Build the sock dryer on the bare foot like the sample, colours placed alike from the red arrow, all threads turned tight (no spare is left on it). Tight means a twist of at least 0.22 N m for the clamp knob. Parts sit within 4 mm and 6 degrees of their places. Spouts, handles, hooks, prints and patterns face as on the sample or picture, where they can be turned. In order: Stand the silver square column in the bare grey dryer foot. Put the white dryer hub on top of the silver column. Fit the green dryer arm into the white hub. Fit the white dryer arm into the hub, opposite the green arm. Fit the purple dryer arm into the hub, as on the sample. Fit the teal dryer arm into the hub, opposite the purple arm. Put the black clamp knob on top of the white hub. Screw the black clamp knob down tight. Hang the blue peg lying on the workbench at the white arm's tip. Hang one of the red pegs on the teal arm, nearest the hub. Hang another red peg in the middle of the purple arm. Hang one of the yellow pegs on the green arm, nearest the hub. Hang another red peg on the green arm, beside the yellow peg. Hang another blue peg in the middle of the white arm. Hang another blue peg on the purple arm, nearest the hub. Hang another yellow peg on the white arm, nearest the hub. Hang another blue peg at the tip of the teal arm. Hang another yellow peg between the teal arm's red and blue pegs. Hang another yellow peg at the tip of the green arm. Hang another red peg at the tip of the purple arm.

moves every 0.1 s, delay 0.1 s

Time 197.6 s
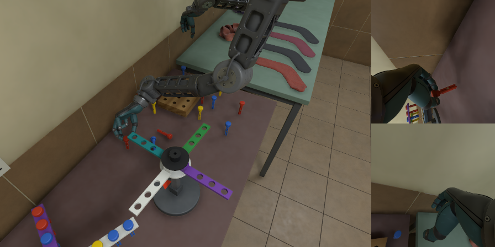C547 R508638532500600500446500584059t515509624i521584625m504584625r488585622e602601551 L449679393508556418600494505017t515470625i524439625m506436626r490457555e540605400

L499503501496500495500
hold
hold
L501500499
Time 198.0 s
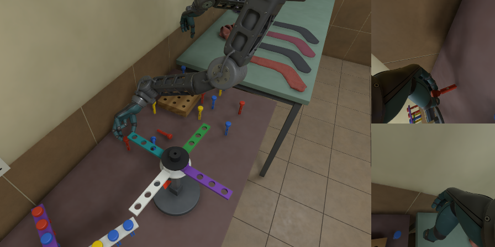C547 R508638532500600500446500584059t515509624i521584625m504584625r488585622e602601551 L448680393511552415599488506017t515470625i524439625m506436626r490457555e538605402

hold
hold
hold
L500503500
L499505500
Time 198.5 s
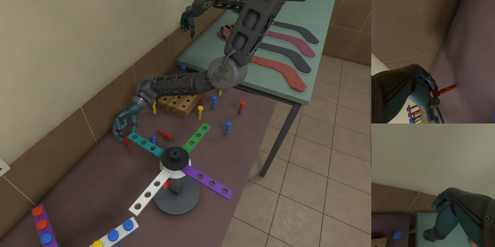C547 R508638532500600500446500584059t515509624i521584625m504584625r488585622e602601551 L449680393511552415599489506017t515470625i524439625m506436626r490457555e538605402

hold
Lt499492498i499501500m500506498
Lt500497499i500501500m500502499
Lt500501500i500499500m500499500
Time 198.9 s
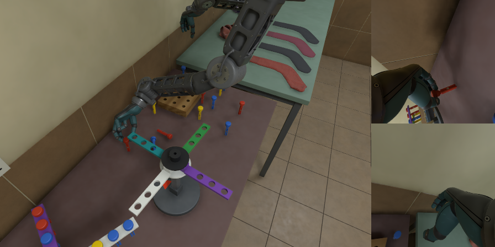C547 R508638532500600500446500584059t515509624i521584625m504584625r488585622e602601551 L448681393511552415599489506018t515470625i524438625m506436626r490457555e537604402

Lt500503500i500497500m500497500
Lt500505500i500495500m500495500
Lt500511500i500488500m500489500r500502504
Lt500508500i500490500m500492500r500503506
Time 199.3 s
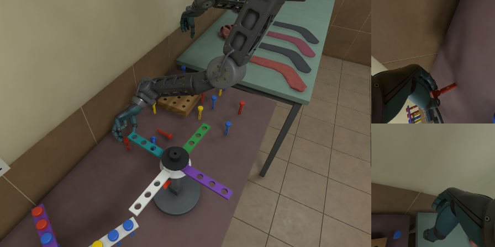C547 R508638532500600500446500584059t515509624i521584625m504584625r488585622e602601551 L448681393511552415599489506026t515474625i524434625m506432626r490457555e537604402

Lr500503507
Lm501500499r500501506
Lr500500504
Lr500500503
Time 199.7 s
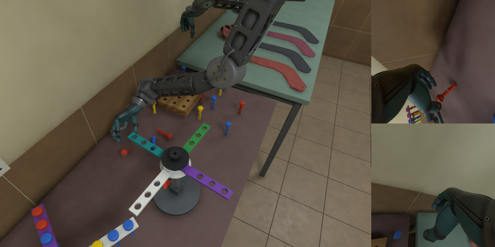C547 R508638532500600500446500584059t515509624i521584625m504584625r488585622e602601551 L448681393511552415599489506040t515481625i524426625m506426625r490460564e537604402

hold
Lr500500501
hold
hold
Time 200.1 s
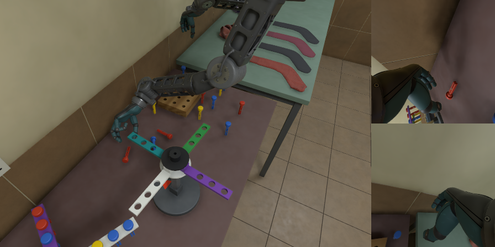C547 R508638532500600500446500584059t515509624i521584625m504584625r488585622e602601551 L448681393511552415599489506041t515481625i524426625m507426625r490460566e537604402

L501493508501500500500
L503485517502499500500t500498499
L511478522506498502500t500494499i500502500m500502500r500500499
L520477522511496503500t500498500r500499500
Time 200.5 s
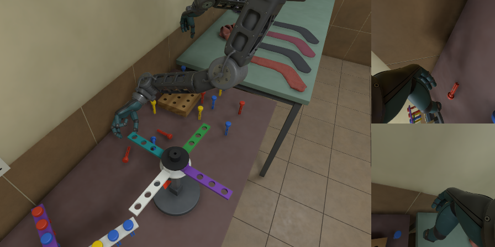C547 R508638532500600500446500584059t515509624i521584625m504584625r488585622e602601551 L450676399511555417599489506038t515479624i524426625m507426625r490460566e540605402

L527484515515494504500t500497500
L528494510516493504500t500501500m500499500r500500501
L531505506516493505500t500501500m500500501e532502486
L534514505516494506500
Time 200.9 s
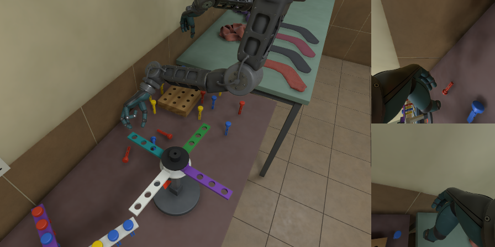C547 R508638532500600500446500584059t515509624i521584625m504584625r488585622e602601551 L461674405513573432599494513036t515478624i524428625m507427625r490460566e553607397

L533526503516494507500m500501500
L527534502515494506500
L517534501511495505500
L508526501506498503500
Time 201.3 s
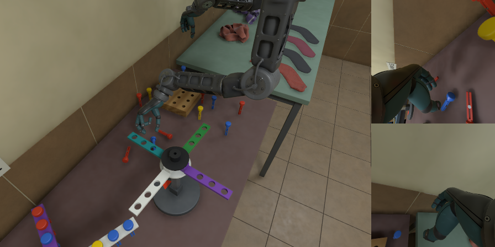C547 R508638532500600500446500584059t515509624i521584625m504584625r488585622e602601551 L472686406511585449598499520036t515478624i524428625m507428625r490460566e563607395

L502515501503499501500
L500506500
hold
hold
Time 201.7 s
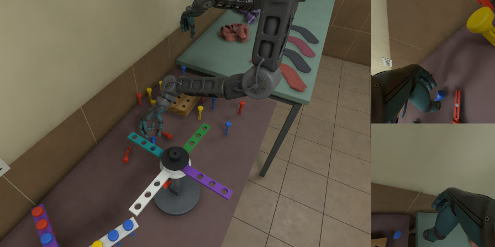C547 R508638532500600500446500584059t515509624i521584625m504584625r488585622e602601551 L472690407511587451598499521036t515478624i524428625m507428625r490460566e563607396

L500500500
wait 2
L500506501
L500511501500501500500
L500513501
L500511500
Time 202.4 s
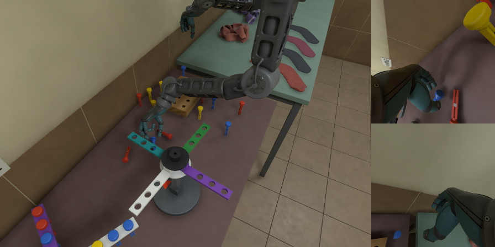C547 R508638532500600500446500584059t515509624i521584625m504584625r488585622e602601551 L472693407511587451598499520036t515478624i524428625m507428625r490460566e562608397

L500507500
hold
hold
L501500500t500494500i500506500m500506500
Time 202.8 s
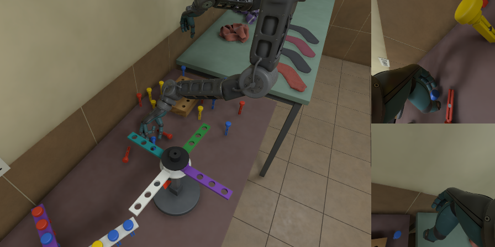C547 R508638532500600500446500584059t515509624i521584625m504584625r488585622e602601551 L472695407511587451598499520036t515478624i524428625m507428625r490460566e562608398

Lt500489500i500512500m500512500
Lt500498500i500501500m500501500
Lt501494499i499503499m500502499r500500498
Lt501492498i499503499m499503499r500500497
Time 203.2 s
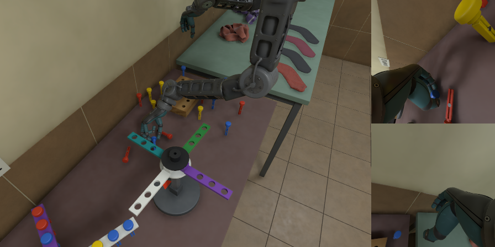C547 R508638532500600500446500584059t515509624i521584625m504584625r488585622e602601551 L473695407511587451598499520024t515472624i524433625m507433625r490460566e562608397

Lt501491498i499505499m499505499r500500497
Lr500500497
Li500504499m500503499r500500497
Lr500500497
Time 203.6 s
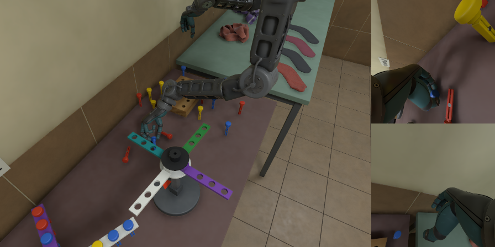C547 R508638532500600500446500584059t515509624i521584625m504584625r488585622e602601551 L473695407511587451598499520019t515470624i523435625m506436625r490460562e562608397

Lt500493498r500500497
L500493499501499501500r500499497
L500481498503498501500
L500468495508496502500
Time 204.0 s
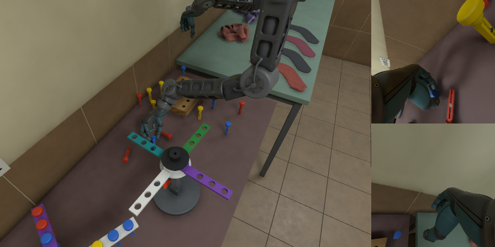C547 R508638532500600500446500584059t515509624i521584625m504584625r488585622e602601551 L473692407511588453598500521019t515470624i524435625m506436625r490459558e563608396

L500458492513493503500i499505499r500499498e519493478
L500454489516491504500
L500454489517490505500
L500456490517490505500r500499499
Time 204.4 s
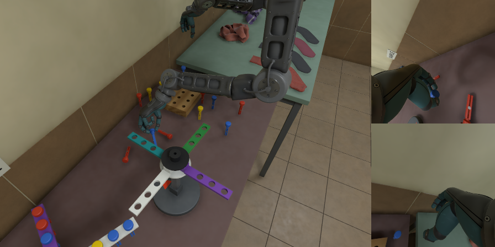C547 R508638532500600500446500584059t515509624i521584625m504584625r488585622e602601551 L473675404509596473595500532019t515470624i524435625m506436625r490458556e572605388

L500457491516491506500
L498456490516491507500
L497455489516490507500e515492488
L496454488516490507500e512492489
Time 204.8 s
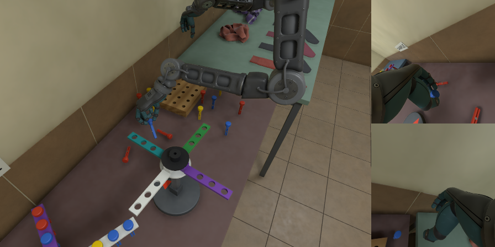C547 R508638532500600500446500584059t515509624i521584625m504584625r488585622e602601551 L472657401502600496590500544019t515470624i524435625m506436625r490457556e579601383

L495454487515490508500e512493491
L495456485515491509500
L495460482515491509500
L496464479515491510500
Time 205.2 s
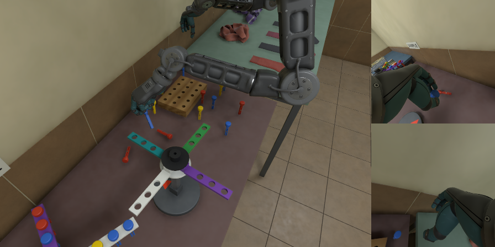C547 R508638532500600500446500584059t515509624i521584625m504584625r488585622e602601551 L469639396489598517583500555019t515470624i524435625m506436625r490457556e584599380

L498468477514490510500
L500472477514490511500
L499476477513490511500
L499480476513490512500
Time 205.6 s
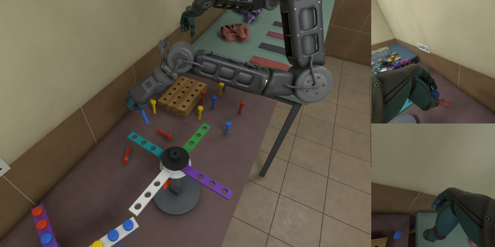C547 R508638532500600500446500584059t515509624i521584625m504584625r488585622e602601551 L468627388471590533575500566019t515470624i524435625m506436625r490457556e591597381

L500485476513491512500
L501490476513491513500
L500494476512491513500
L499500476511490513500
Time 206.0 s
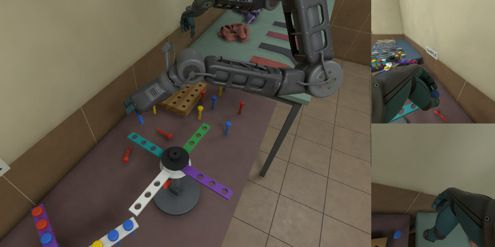C547 R508638532500600500446500584059t515509624i521584625m504584625r488585622e602601551 L467621378452577543566500575019t515470624i524435625m506436625r490457556e597596385

L499506476511490514500
L500513479509492512500
L500517485507494509500
L499514491504496506500
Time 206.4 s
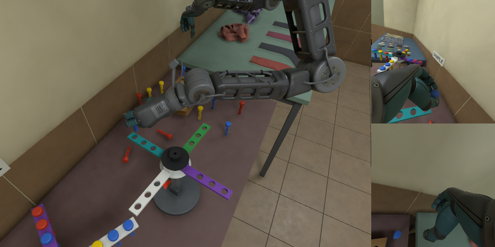C547 R508638532500600500446500584059t515509624i521584625m504584625r488585622e602601551 L466624370435562545557500582019t515470624i524435625m506436625r490457556e600596390

L499508497
L500503499
hold
hold
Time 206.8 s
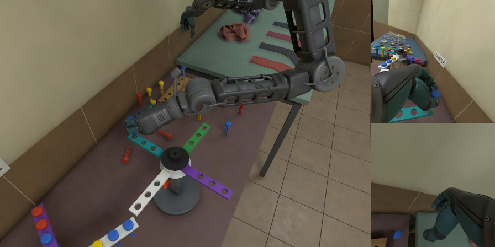C547 R508638532500600500446500584059t515509624i521584625m504584625r488585622e602601551 L466627369433559545556500583019t515470624i524435625m506436625r490457556e600596391

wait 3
Le502495489
Le504487475
Le505481466
Le503480465
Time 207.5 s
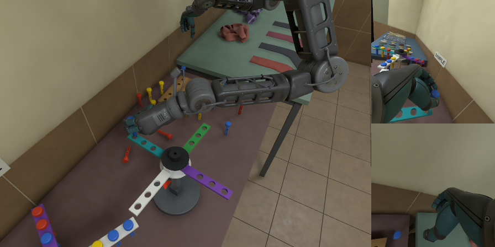C547 R508638532500600500446500584059t515509624i521584625m504584625r488585622e602601551 L466627369433559545556500583019t515470624i524435625m506436625r490457556e601592383

L500500500e501480467
Le499480469
Le498480471
Le497480473
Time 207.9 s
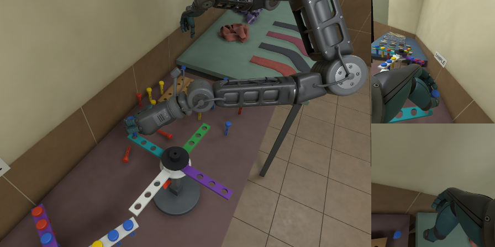C547 R508638532500600500446500584059t515509624i521584625m504584625r488585622e602601551 L466627369433559545556500583019t515470624i524435625m506436625r490457556e602584370

Le495480474
Le494480475
L500500499e493480476
L500499500500498501500e494485483
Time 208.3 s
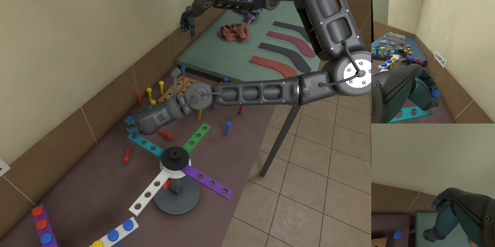C547 R508638532500600500446500584059t515509624i521584625m504584625r488585622e602601551 L466627369433560545556500583019t515470624i524435625m506436625r490457556e599576360

L500499501500494501500t500494499m500504498
L500500502500490500500
L501501503500485500500
L501501503500481500500
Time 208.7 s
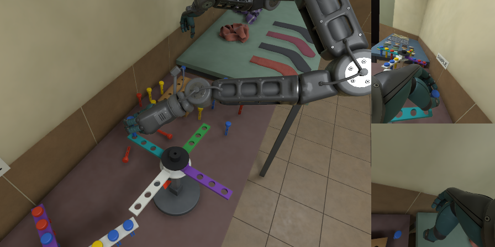C547 R508638532500600500446500584059t515509624i521584625m504584625r488585622e602601551 L466627369429559538548500588019t515471624i523436625m506436624r490457556e600580365

L501501504500480501500e502535545
L500500504500480501500e497532543
L500500503500480500500e493529544
L500500503500480500500
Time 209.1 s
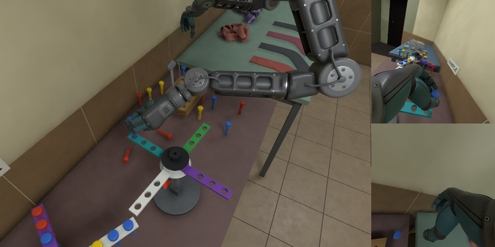C547 R508638532500600500446500584059t515509624i521584625m504584625r488585622e602601551 L466627370421559517522501598019t514471624i523436625m506436624r490457556e599593382

L499500504500480500500e486523541
L499501504500480500500e482519529
L499500503500480500500e479515518
L499500503500480500500e477512512
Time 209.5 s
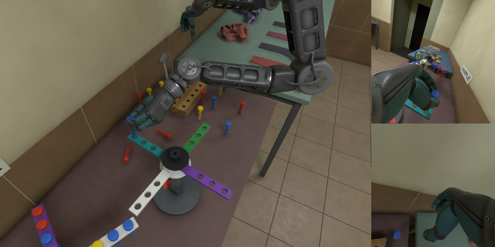C547 R508638532500600500446500584059t515509624i521584625m504584625r488585622e602601551 L466627370419559495494501600019t514471624i523436625m506436624r490457556e593601395

L499500503500480500500e475511509
L499501504499480500500t501492498m500502500e473511507
L499501503499480500500e471510506
L498500503500480500500e469509506
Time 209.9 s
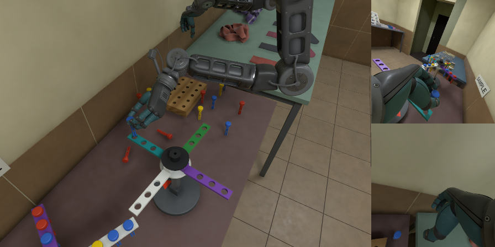C547 R508638532500600500446500584059t515509624i521584625m504584625r488585622e602601551 L466627370424559472467502594019t515470624i523436625m506436625r490457556e582605398

L498500503500480500500e467507505
L498501503500480500500e467507508
L498501503500480500500
L498501503500480500500
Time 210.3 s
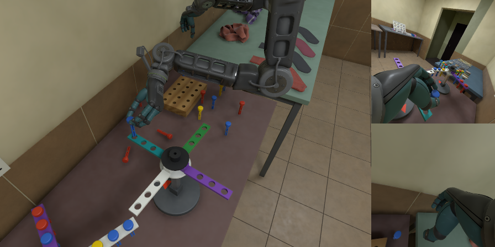C547 R508638532500600500446500584059t515509624i521584625m504584625r488585622e602601551 L466627371434558452442502582019t515470624i523436625m506436625r490457556e569608402

L497500503500480500500
L498500503500482500500
L498500502500486500500e478500520
L499500501500491500500
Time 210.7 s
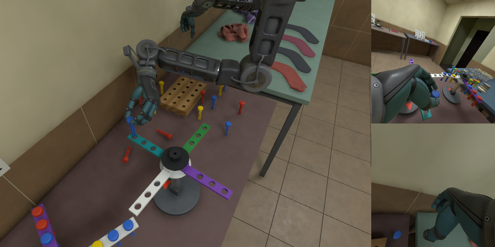C547 R508638532500600500446500584059t515509624i521584625m504584625r488585622e602601551 L465627371449558437423501564019t515470624i523436625m506436625r490457556e558609411

L500500501500495500500
L500500500
hold
hold
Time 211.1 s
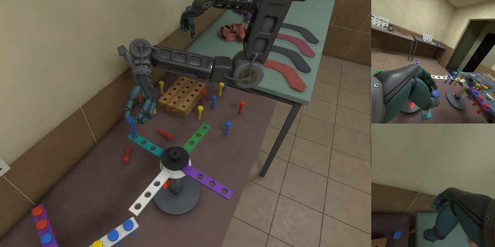C547 R508638532500600500446500584059t515509624i521584625m504584625r488585622e602601551 L465627371453558433419502559019t515470624i523436625m506436625r490457556e556609413

hold
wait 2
L500500500500496500500
L499500500500491500500t502493499m500503499
L497500501500486500500
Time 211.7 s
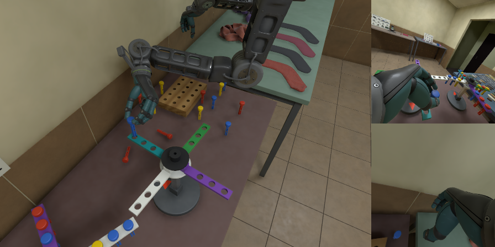C547 R508638532500600500446500584059t515509624i521584625m504584625r488585622e602601551 L465628371457558431416502554019t515470624i523436625m506436625r490457556e553609414

L497500501500483500500
L497500501500481500500
L497500501500480500500e467491521
L496500501500480500500e466488530
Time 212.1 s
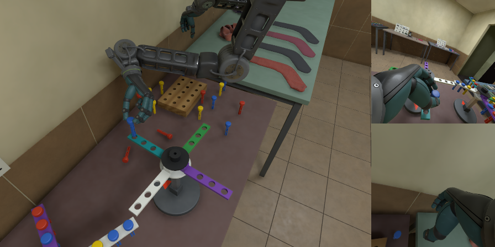C547 R508638532500600500446500584059t515509624i521584625m504584625r488585622e602601551 L465628371475558422405501531019t515470625i523436625m506436625r490457556e541606420

L496501501501481500500e465484534
L497500501501481500500e464480531
L497500500500481500500e463477526
L497500500500481500500e463475521
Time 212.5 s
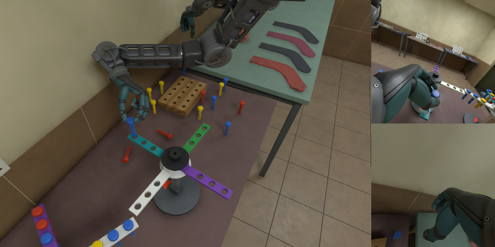C547 R508638532500600500446500584059t515509624i521584625m504584625r488585622e602601551 L465628371497558419400501505019t516470625i523436625m506436625r490457556e526599432

L498499500500484500500e469478515
L499498500501490500500
hold
hold
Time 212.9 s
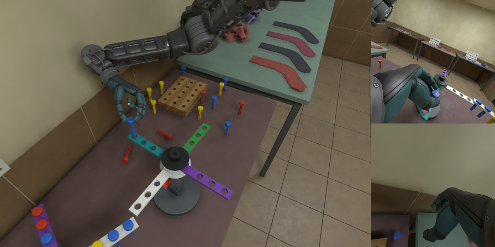C547 R508638532500600500446500584059t515509624i521584625m504584625r488585622e602601551 L464628371510559420401501489019t516470625i523436625m506436625r490457556e517593435

hold
hold
L502498488t500493498
L503497474e502505484
L507495457500504500500e511514472
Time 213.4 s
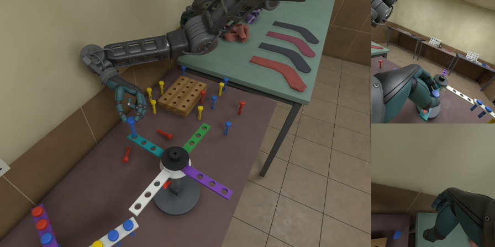C547 R508638532500600500446500584059t515509624i521584625m504584625r488585622e602601551 L465627368510559420401501489019t515470624i523436625m506436625r490457556e518594433

L510493448499510500500e523522462
L514494446499515500500e536526455
L514495449500518500500e540523457
L512497456500519500500e540518468
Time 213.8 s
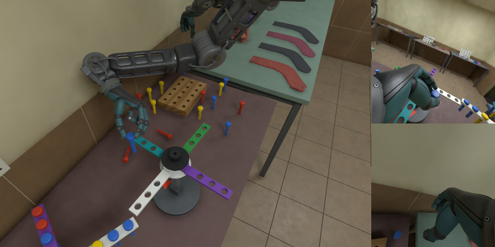C547 R508638532500600500446500584059t515509624i521584625m504584625r488585622e602601551 L469625348498558419400501504019t515470624i523436625m506436625r490457556e530603417

L511498462500520501500
L510499467500520501500
L510499467500520501500
L509499467500520501500e540506477
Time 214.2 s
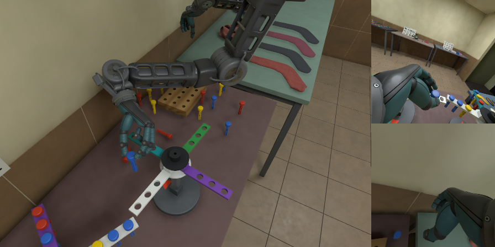C547 R508638532500600500446500584059t515509624i521584625m504584625r488585622e602601551 L472624333475559423405500531019t515470624i523436625m506436625r490457556e545608409

L509499467500520501500e544502465
L510502467500520500500e546498458
L509504467500519500500e542495465
L507507473500516500500e533495477
